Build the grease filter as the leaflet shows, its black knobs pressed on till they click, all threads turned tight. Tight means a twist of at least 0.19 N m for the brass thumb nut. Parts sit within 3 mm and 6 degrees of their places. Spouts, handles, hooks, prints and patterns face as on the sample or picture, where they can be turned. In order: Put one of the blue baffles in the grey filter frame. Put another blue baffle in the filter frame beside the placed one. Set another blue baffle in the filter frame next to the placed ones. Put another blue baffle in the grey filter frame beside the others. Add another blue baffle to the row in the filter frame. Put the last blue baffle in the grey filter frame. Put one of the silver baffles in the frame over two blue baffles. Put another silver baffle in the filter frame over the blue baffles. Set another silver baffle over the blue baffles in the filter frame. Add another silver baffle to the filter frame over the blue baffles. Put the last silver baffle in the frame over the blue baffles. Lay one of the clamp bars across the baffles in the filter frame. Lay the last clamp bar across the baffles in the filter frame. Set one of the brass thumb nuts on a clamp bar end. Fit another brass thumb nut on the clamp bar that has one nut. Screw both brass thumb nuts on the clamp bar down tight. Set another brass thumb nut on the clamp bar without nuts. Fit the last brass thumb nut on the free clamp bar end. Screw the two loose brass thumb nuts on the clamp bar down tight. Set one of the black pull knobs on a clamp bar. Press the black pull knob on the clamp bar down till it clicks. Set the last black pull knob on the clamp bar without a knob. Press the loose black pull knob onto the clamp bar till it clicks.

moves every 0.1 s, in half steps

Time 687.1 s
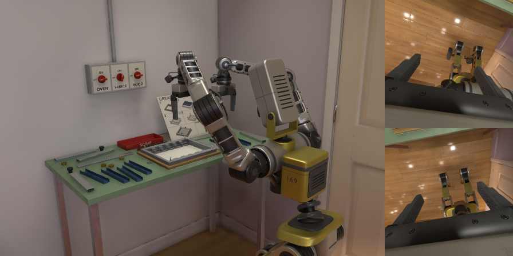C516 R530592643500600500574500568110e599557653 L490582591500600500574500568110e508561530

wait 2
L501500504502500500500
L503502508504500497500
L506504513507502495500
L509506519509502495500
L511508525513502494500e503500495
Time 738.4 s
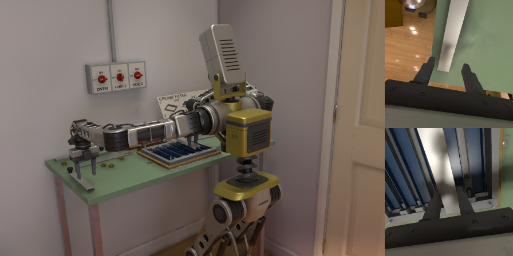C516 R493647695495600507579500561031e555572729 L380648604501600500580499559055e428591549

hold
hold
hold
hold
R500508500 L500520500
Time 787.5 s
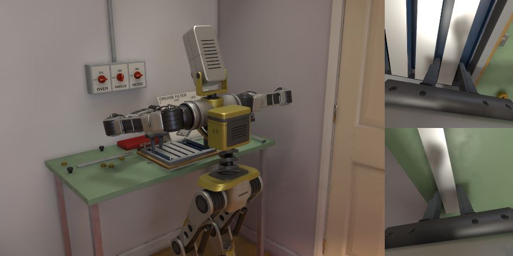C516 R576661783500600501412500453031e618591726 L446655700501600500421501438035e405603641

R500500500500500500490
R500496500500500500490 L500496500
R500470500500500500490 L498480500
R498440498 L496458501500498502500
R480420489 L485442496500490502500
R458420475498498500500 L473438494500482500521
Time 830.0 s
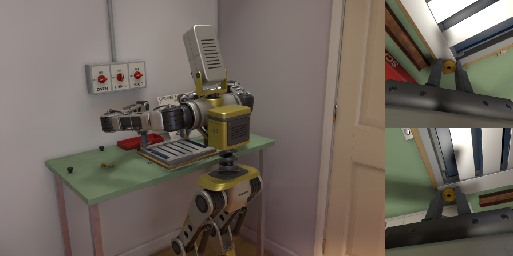C516 R482649745500600500414500449025e553584756 L430650704500600500486500401025e403597637

R500500500500614500500 L500500500500614500500
R500500500500616500500 L500500500500614500500
R500500500500616500500e502496500 L500500500500614500500
R500500500500614500500 L500500500500614500500e500494502
R500500500500614500500 L500500500500614500500
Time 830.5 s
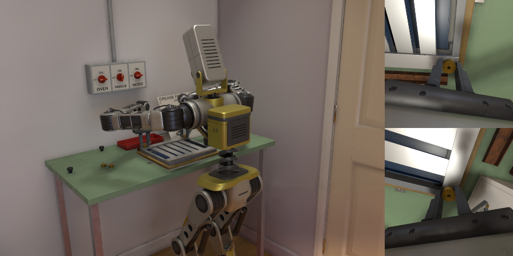C516 R482650745500600500408500540025e553583756 L430650704500600500412500452025e403596637

R500500500500614500500 L500500500500614500500
R500500500500606500500 L500500500500608500500
R500500500500568500500 L500500500500570500500
R500500500500526500500
hold
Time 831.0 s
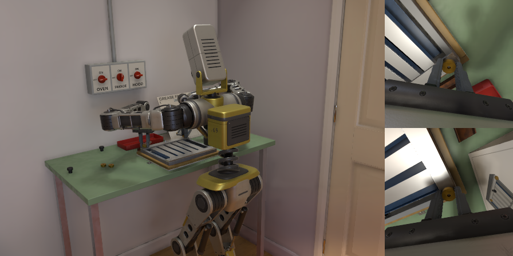C516 R482650745500600500457500590025e552582756 L430650704500600500403500523025e403595637

R500500500500500500500
R500500500500500500510 L500500500500500500510
L500500500500498500500
R500500500500494500500 L500500500500490500500e500494502
R500500500500476500500 L500500500500454500500e500496502
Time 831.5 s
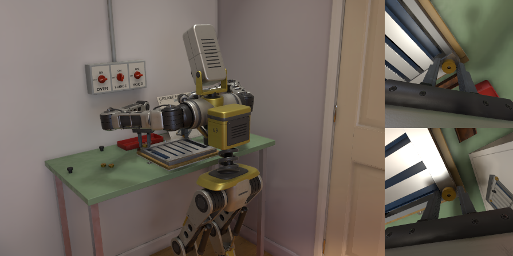C516 R482650745500600500456500590035e552582756 L430650704500600500402500520035e403595637

R500500500500454500500e502498500 L500500500500414500500
R500500500500424500500 L500500500500392500500
R500500500500398500500 L500500500500386500500e500502500
R500500500500388500500 L500500500500386500500
R500500500500386500500 L500500500500386500500
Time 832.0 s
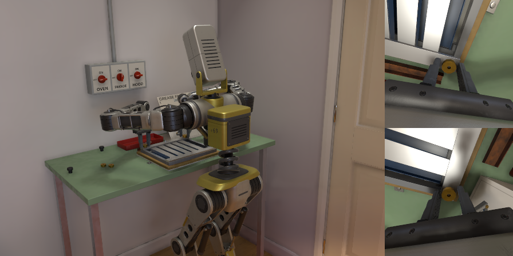C516 R482650745500600500404500528035e553583756 L430650704500600500432500427035e403596637

R500500500500386500500e500498500 L500500500500386500500
R500500500500386500500 L500500500500384500500
R500500500500386500500 L500500500500384500500e500502500
R500500500500384500500 L500500500500386500500
R500500500500384500500 L500500500500386500500
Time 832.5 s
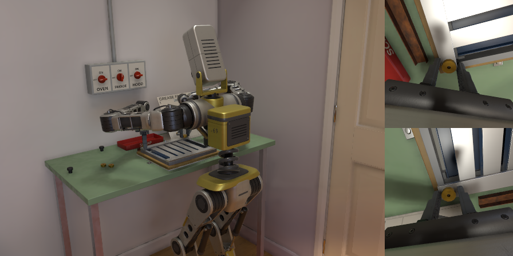C516 R482650745500600500428500431035e553584756 L430650704500600500529500404035e403597637

R500500500500386500500 L500500500500386500500e500500500
R500500500500386500500 L500500500500386500500
R500500502500386500500e500500500 L500500500500386500500
R500500500500386500500 L500500500500386500500
R500500500500386500500 L500500500500386500500
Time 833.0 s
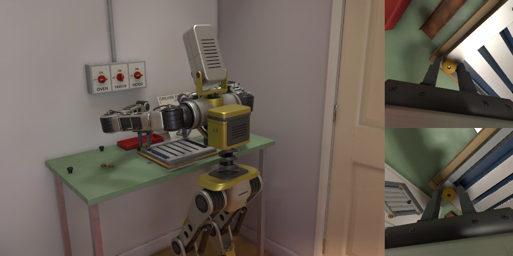C516 R482649745500600500523500403035e553584756 L430650704500600500597501477035e403598637

R502502500500386500500 L502502500500384498500
R500500500498386500500e502498500 L500500500500384498500e500502500
R500500500498386500500 L500500500500386500500
R500498500500384500500 L500500500500386500500
R500500500500384500500 L500500500500386500500
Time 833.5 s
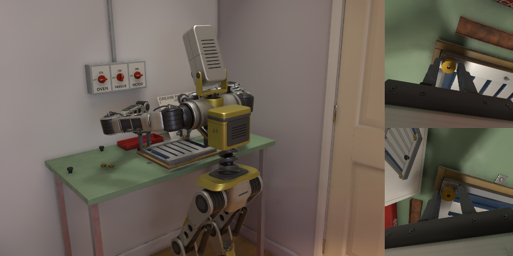C516 R482650745500600500596500471035e553585756 L430650704500600500568500573035e404600637

R500500500500386500500 L500500500500386500500
R500500500500386500500e500496500 L500500500500386500500e500504498
R500500500500386500500 L500500500500386500500
R500500500500386500500 L500500500500386500500
R500500500500386500500 L500500500500386500500
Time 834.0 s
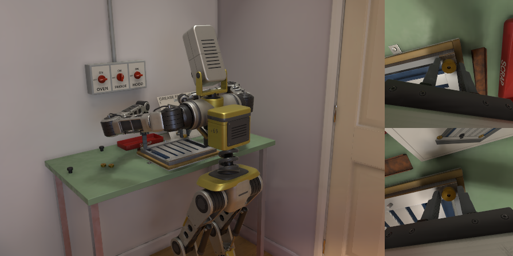C516 R482650745500600500580500560035e553585756 L430650704500600500482500598035e404602637

R500500500500386500500 L500500500500384500500e502506502
R500500500500388500500 L500500500500392500500
R500500500500408500500 L500500500500432500500
R500502500500434500485 L500500500500474500485
R500500500500466500500 L500500500500498500500
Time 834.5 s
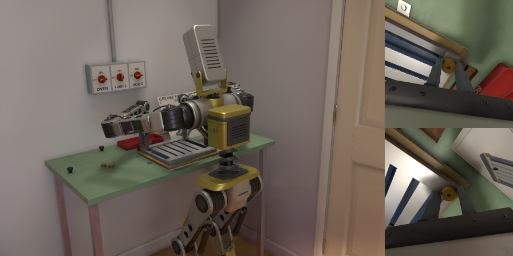C516 R482650745500600500501500600026e553586756 L430650704500600500421500561026e404603637

R500500500500494500500 L500500500500508500500
R500500500500530500500 L500500500500532500500
R500500500500560500500e502490500 L500500500500560500493
R500500500500588500493 L500500500500588500504e498490500
R500500500500604500500 L500500500500604500500
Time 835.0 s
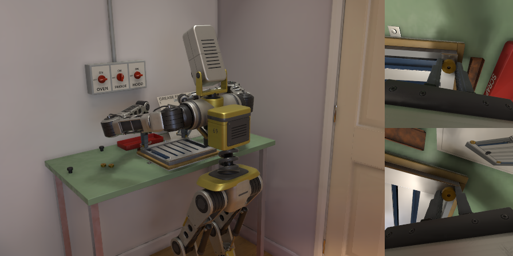C516 R482650745500600500538500592026e553585756 L430650704500600500451500587026e404603637

R500500500500612500504 L500500500500612500500
R500500500500614500500 L500500500500614500500
R500500500500614500500 L500500500500614500500e498488500
R500500500500614500500 L500500500500614500500
R500500500500616500500 L500500500500616500500
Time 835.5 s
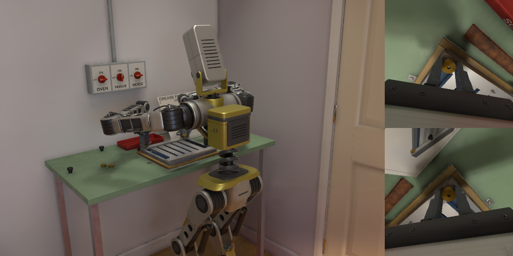C516 R482650745500600500600500504026e553585756 L430650704500600500559500581026e404600637

R500500500500616500500 L500500500500616500500
R500500500500614500500e502492500 L500500500500614500500
R500500500500614500500 L500500500500614500500e498490498
R500500500500614500500 L500500500500614500500
R500500500500614500500 L500500500500614500500
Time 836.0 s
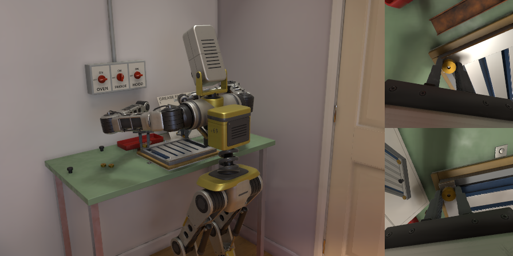C516 R482650745500600500554500416026e553584756 L430650704500600500599500490026e403599637

R500500500500616500500 L500500500500614500500
R500500500500616500500 L500500500500614500500
R500500500500614500500 L500500500500616500500e501492504
R500500500500614500500 L500500500500616500500
R500500500500614500500e502492500 L500500500500614500500
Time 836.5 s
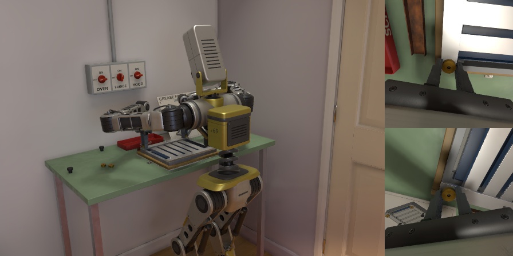C516 R482650745500600500454500411026e553585756 L430650704500600500541500409026e403597637

R500500500500614500500 L500500500500614500500
R500500500500614500500 L500500500500614500500e501490504
R500500500500612500500 L500500500500612500500
R500500500500600500500 L500500500500600500500
R500500500500580500500 L500500500500580500500
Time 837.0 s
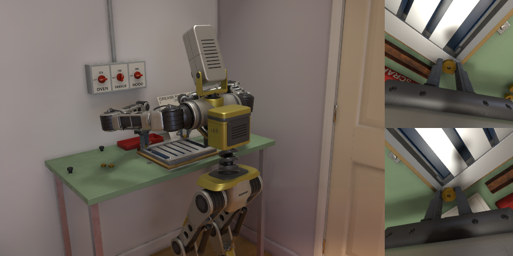C516 R482650745500600500402500481026e553584756 L430650704500600500454500411026e403596637

R500500500500546500500 L500500500500546500500
R500500500500518500500
hold
L500500500500500500500
R500500500500504500500 L500500500500506500500
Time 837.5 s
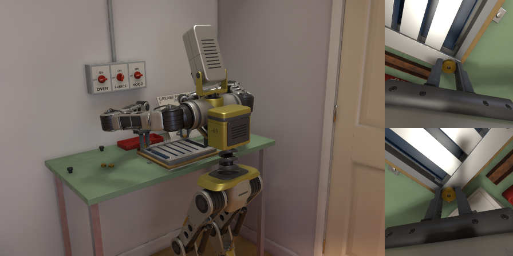C516 R482650745500600500400500502026e553584756 L430650704500600500437500422026e403596637

R500500500500530500500 L500500500500532500500
R500500500500554500500e502492500 L500500500500554500500
R500500500500542500500 L500500500500542500500
R500498500500516500500
hold
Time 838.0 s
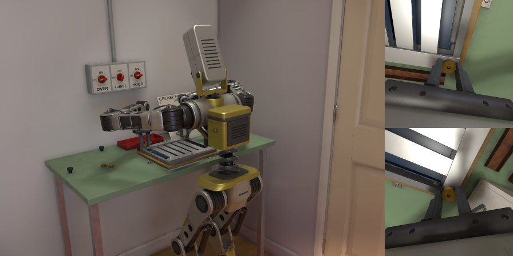C516 R482650745500600500404500529026e553583756 L430650704500600500418500443026e403596637

hold
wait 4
R500498500500530500500 L500500500500532500500
R500498500500558500500 L500500500500558500500
R500498500500546500500 L500500500500544500500
L500500500500516500500
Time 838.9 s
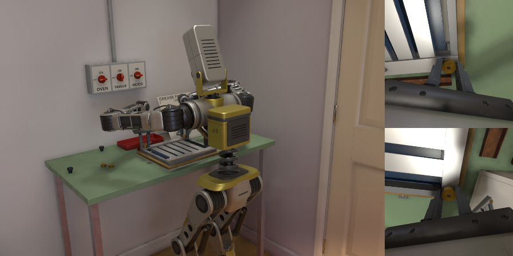C516 R482650745500600500416500554026e553583756 L430650704500600500405500467026e403596637

hold
hold
R500496500500498500510 L500500500500498500510
R500496500500490500509 L500500500500494500509e500494502
R500498500500458500500 L500500500500470500500e500494502
R502502500500422500500 L500500500500442500500
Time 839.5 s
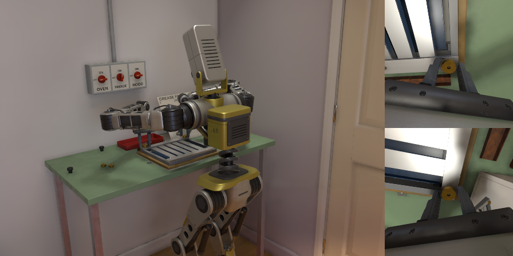C516 R482649745500600500410500543035e553583756 L430650704500600500409500459035e403595637

R502502500500400500500 L500500500500416500500
R500500500500390500500 L500500500500396500500
R500500500500386500500e498498500 L500500500500388500500e500502502
R500500500500386500500 L500500500500386500500
R500500500500386500500 L500500500500386500500
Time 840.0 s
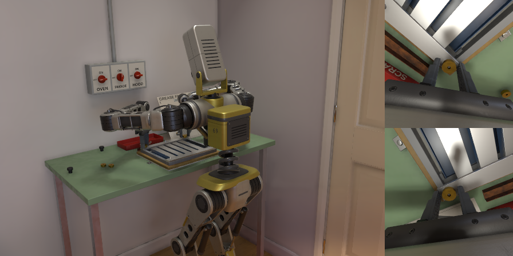C516 R482649745500600500414500449035e553583756 L430650704500600500476500403035e403596637

R500500500500386500500 L500500500500386500500
R500500500500386500500 L500500500500386500500e500500500
R500500500500386500500 L500500500500384500500
R500500500500384500500 L500500500500384500500
R500500500500384500500e500500500 L500500500500386500500
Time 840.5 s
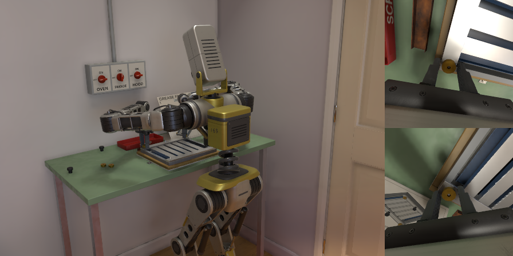C516 R482649745500600500501500400035e553585756 L430650704500600500573500431035e403598637

R500500500500386500500 L500500500500386500500
R500500500500386500500 L500500500500386500500
R500502500500386500500 L500500500498386500500e500502500
R500500500500386500500 L500500500500386500500
R500500500500390500500e502494500 L500500500500386500500
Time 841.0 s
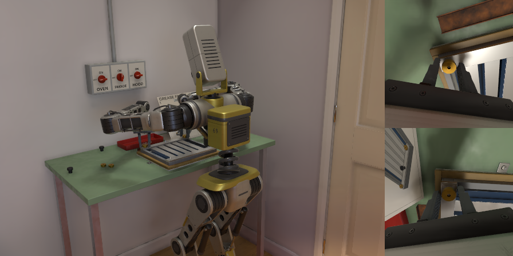C516 R482650745500600500587500451035e553585756 L430650704500600500596500528035e404599637

R500500500500402500500 L500500500500386500500
R500498500500440500500 L500500500500384500500e500502498
R500500500 L500500500500388500500
L500500500500402500500
R500502500500500500485 L500502500500424500485
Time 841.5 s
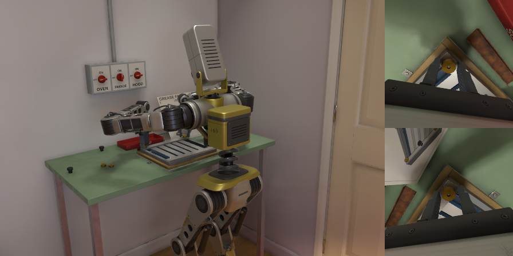C516 R482650745500600500600500495035e553584756 L430650704500600500529500596035e404601637

R500500500 L500500500502458500500
R500500500500506500500 L500498500500492500500
R500500500500526500500 L500498500500534500500
R500500500500552500494 L500498500500570500500
R500500500500580500500 L500498500500596500494
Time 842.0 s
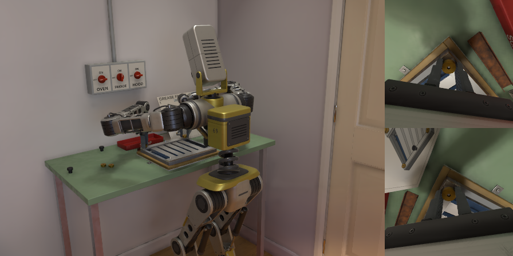C516 R482650745500600500597500476025e553585756 L430650704500600500535500594025e404601637

R500500500498602500500 L500500500500608500500e498488500
R500500500500612500500 L500498500500614500500
R500500500500614500500 L500498500500614500500
R500500500500614500500e500496500 L500498500500614500500
R500500500500614500500 L500498500500614500500
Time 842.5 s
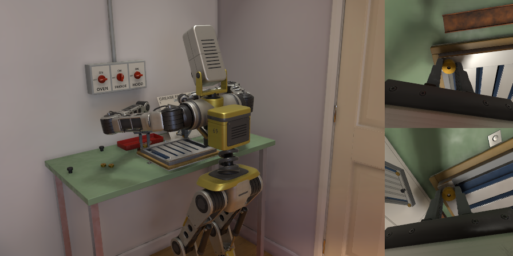C516 R482650745500600500534500406025e553585756 L430650704500600500598500520025e404599637

R500500500500614500500 L500498500500614500500
R500500500500616500500 L500498500500616500500
R500500500500618500500e500492500 L500498500500616500500e498488500
R500500500500614500500 L500498500500614500500
R500500502500598500500 L500498498500616500500
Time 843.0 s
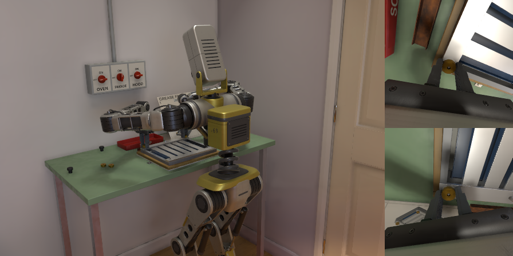C516 R482650745500600500446500416026e553583756 L430650704500600500574500433025e403597637

R500500500500576500500 L500498498500616500500
R500500500500546500500 L502498500500610500500
R500500500500520500500 L504500499500596500500
L502500500500560500493
R500500500500502500504
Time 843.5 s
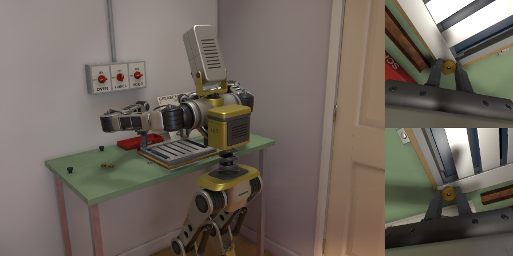C516 R482650745500600500415500447026e553584756 L430650704500600500491500400025e403597637

hold
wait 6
R500502498
hold
hold
R500502500500532500500 L500500500500534500500e498490498
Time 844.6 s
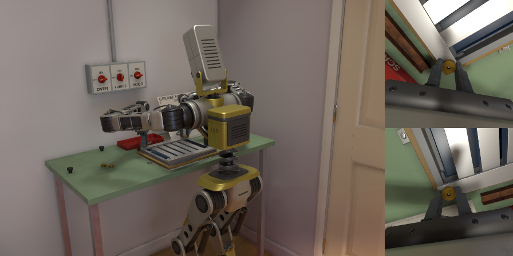C516 R482650745500600500414500449026e553584756 L430650704500600500488500401025e403597637

R500502500500558500500 L500500500500560500500
R500502498500548500500 L502500500500550500500
hold
R500500498498506500504
L500500498500504500504
hold
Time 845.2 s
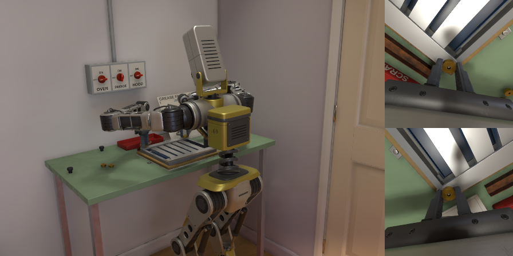C516 R482650745500600500404500472025e553584756 L430650704500600500463500407026e403596637

hold
hold
hold
R500500498500534500500e500494500 L500500500500504500511
R500500498500564500500
R498500500500580500500 L500500500
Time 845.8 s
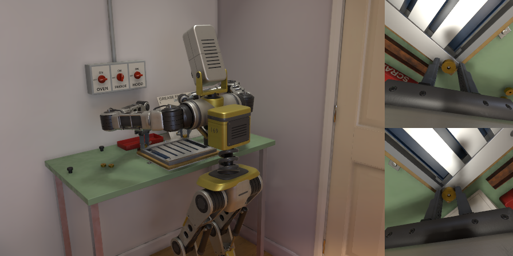C516 R482650745500600500400500499027e553583756 L430650704500600500461500408037e403596637

R498500502500578500500
R498500500500552500500
hold
R498500500500506500504
L498496500
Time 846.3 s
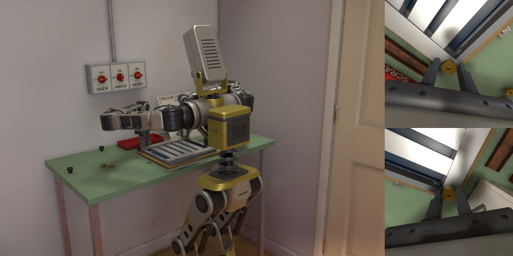C516 R482650745500600500404500529026e553583756 L430650704500600500461500408037e403596637

L500478500
L495460497
L471462478500508500500
L443474453500514500514
L425488438500518500500
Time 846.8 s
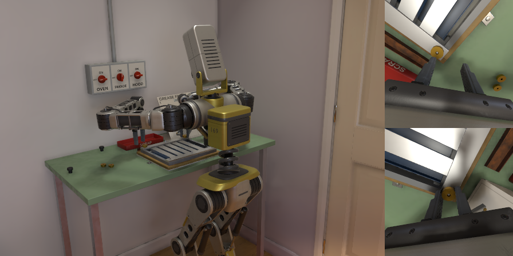C516 R482650745500600500404500529026e553583756 L422642698500600500455500411051e401593631

L418496432500522500500
L416500431500522500500
L416500431500522500500
L418502430498522500500
L416504433498522500500e501492433
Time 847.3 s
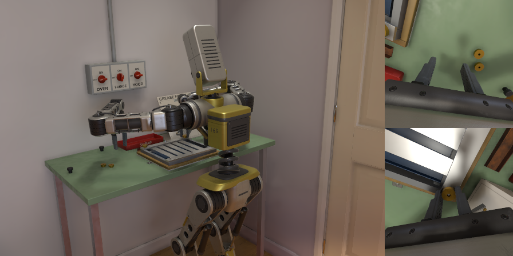C516 R482650745500600500404500529026e553583756 L402642681500600500439500421051e398593609

Re500494500 L418512434500520500500e504494437
L423522436500520500500e508502440
L434532444500518502500e508502453
L450536460500512502500e506508471
L473522479500506500500e502504488
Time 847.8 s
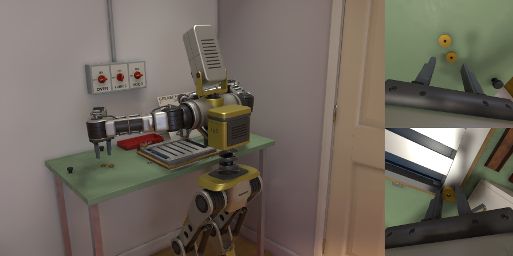C516 R482650745500600500404500529026e552583756 L383649665500600500427500432051e400593595

L491508493e501504496
hold
hold
R500500500500500500512 L500522500
L500542500
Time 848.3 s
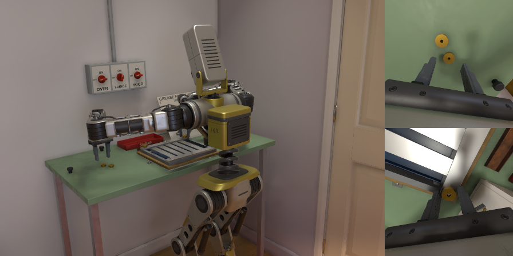C516 R482650745500600500404500529038e552582756 L382652665500600500427500432051e400594595

L500548500
L500538500
L502528500
L500520500
L500510500
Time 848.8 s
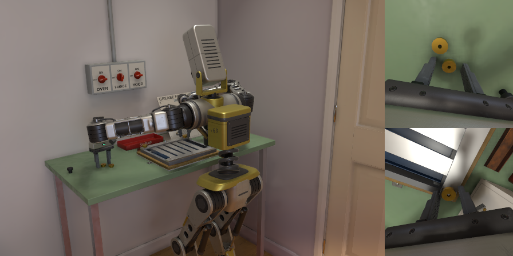C516 R482650745500600500404500529038e552582756 L382661665500600500427500432051e400596595

hold
L500500500
L500500500500500500460
L500500500500500500460
L500500500500500500460
L500500500500500500490
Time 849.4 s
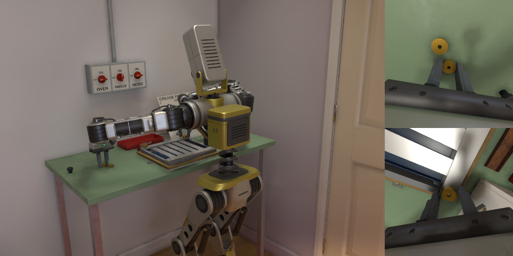C516 R482650745500600500404500529038e552582756 L383661665500600500427500432025e400597595

R500498500 L500500500500500500490
R500480500 L500500500500500500490
R504460499
R528462498
R554476495
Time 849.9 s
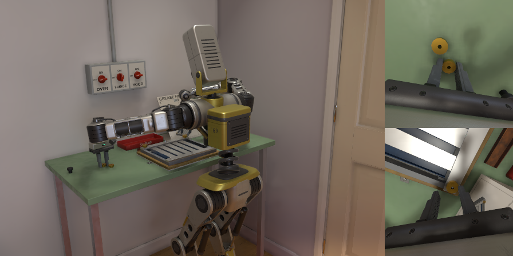C516 R484644745500600500404500529038e555580756 L382661665500600500427501432025e400597595

R572490492
R576496492 L500496500
R568502493 L500470500
R554502495 L502440502
R532500498 L519420506
